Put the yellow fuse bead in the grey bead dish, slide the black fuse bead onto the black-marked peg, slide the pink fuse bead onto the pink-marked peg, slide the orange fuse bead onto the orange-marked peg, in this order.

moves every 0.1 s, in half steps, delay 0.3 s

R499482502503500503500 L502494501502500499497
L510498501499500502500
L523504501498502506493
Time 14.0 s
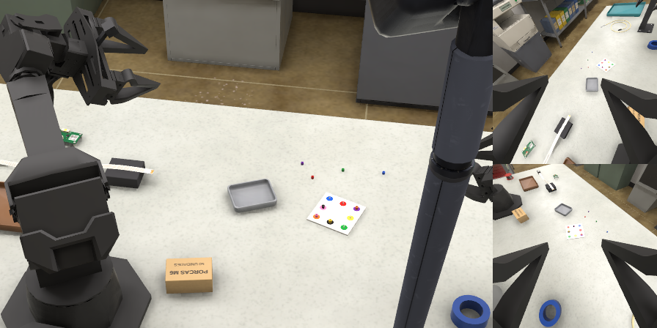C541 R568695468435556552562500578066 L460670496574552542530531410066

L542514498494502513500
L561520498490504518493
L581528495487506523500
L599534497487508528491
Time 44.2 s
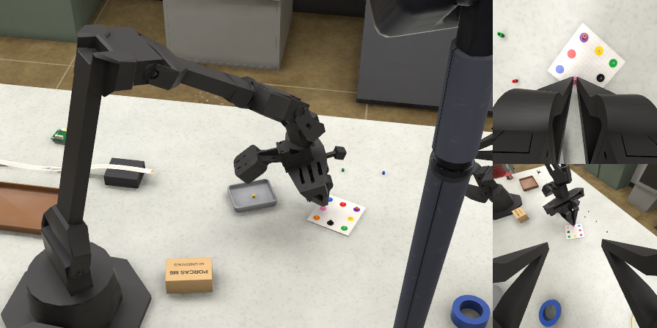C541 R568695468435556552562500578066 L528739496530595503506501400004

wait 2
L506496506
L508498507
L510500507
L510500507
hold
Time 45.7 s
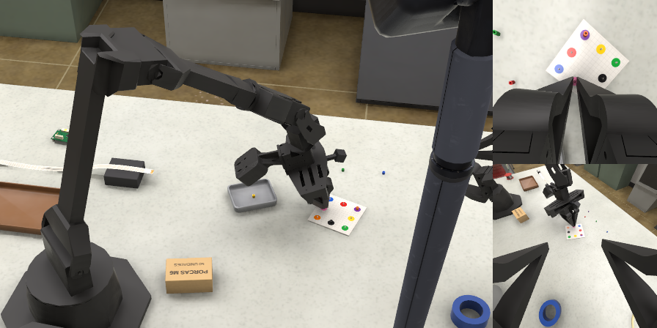C541 R568695468435556552562500578066 L528741496530595502506501400007

hold
L510482507
L511474505
L513464504
L515454505
L517442505
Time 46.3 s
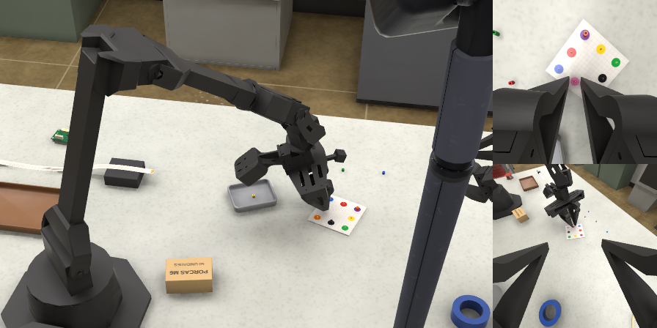C541 R568695468435556552562500578066 L528741496530595502506500400014

L522432504
L530426505
L548434502507502492500
L561446498
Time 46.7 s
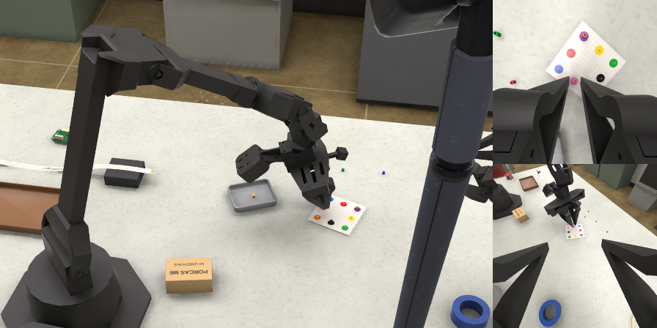C541 R568695468435556552562500578066 L528739495528596501506499400014

L571460494507504492500
L567478493504504493500
L552494495
L537502496
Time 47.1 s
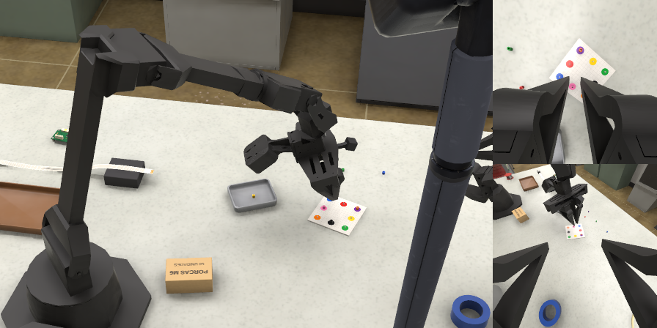C541 R568695468435556552562500578066 L535732495530595502506501400014

L523510501
L516518501
L513520504
L511520503
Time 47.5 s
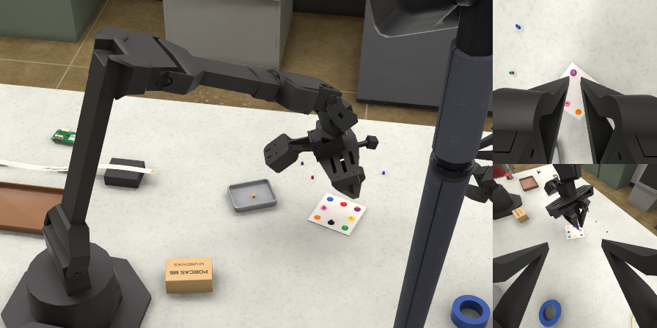C541 R568695468435556552562500578066 L540733494530595502504501400014

L508520500
L504516499
L504512499
hold
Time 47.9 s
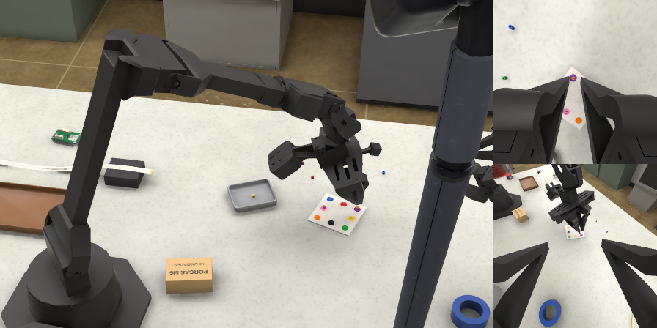C541 R568695468435556552562500578066 L542737494531595503505502400014

hold
hold
hold
hold
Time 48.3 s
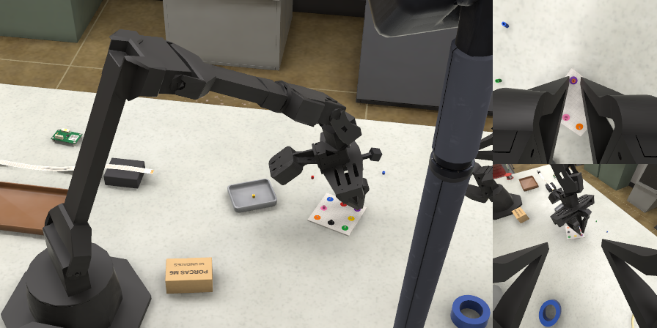C541 R568695468435556552562500578066 L542739494531595503505501400014

hold
L501500502
L501502504
L500504506
L500506508
hold
L501500504501500498486
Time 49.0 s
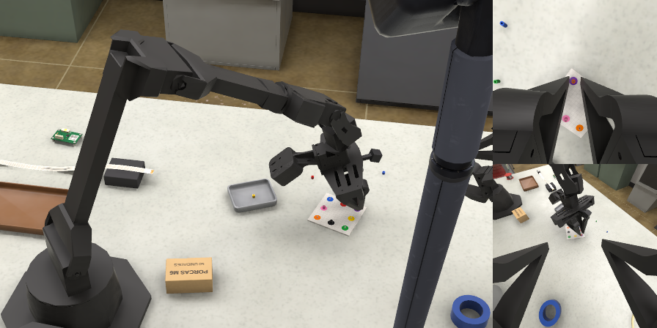C541 R568695468435556552562500578066 L542740494531595503504502400014

L501494502
L501492502
hold
hold
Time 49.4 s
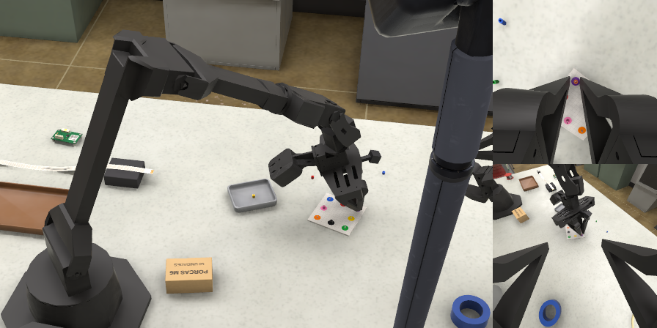C541 R568695468435556552562500578066 L542741495531595503504501400005

hold
L505484506
L506472508
L510454509
L512434510
L504426507
L491422502
